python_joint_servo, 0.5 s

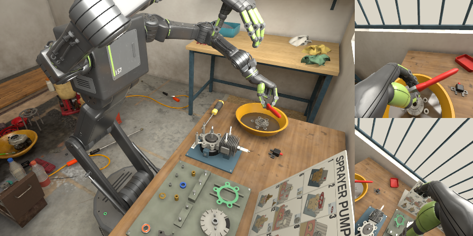R joints 121 13 -80 81 -97 98 -113, 496 7 1285, 0 0 -100, 100 0 0, 96, tips 15 -12 123, 21 106 124, 4 106 125, -13 107 122, -28 104 102. L joints 64 61 -77 98 41 -45 95, 593 284 936, 28 -45 -85, -86 -51 -1, 8, tips 14 -38 124, 23 -61 124, 7 -61 124, -11 -43 56, -22 -42 51. Torso joints 449. Base. Camera 662 -599 1476, -40 69 -60, 87 49 -2
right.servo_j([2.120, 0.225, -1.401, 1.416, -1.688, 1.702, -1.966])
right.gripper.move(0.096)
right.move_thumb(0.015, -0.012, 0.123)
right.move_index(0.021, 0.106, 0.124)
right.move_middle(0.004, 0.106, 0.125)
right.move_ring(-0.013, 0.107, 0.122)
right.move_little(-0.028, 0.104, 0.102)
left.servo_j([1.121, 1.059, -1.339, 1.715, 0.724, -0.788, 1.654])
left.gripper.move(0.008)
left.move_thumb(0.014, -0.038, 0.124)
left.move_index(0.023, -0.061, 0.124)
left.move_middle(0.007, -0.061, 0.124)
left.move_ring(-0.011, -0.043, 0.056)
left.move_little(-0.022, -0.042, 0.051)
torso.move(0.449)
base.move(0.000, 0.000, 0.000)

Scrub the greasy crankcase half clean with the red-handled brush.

right.servo_j([2.118, 0.226, -1.402, 1.415, -1.689, 1.700, -1.968])
left.servo_j([0.495, 1.044, -0.902, 1.765, -0.035, -0.299, 2.439])
left.gripper.move(0.000)
left.move_thumb(0.019, -0.056, 0.117)
left.move_index(0.022, -0.052, 0.121)
left.move_middle(0.006, -0.054, 0.121)
left.move_little(-0.021, -0.042, 0.051)
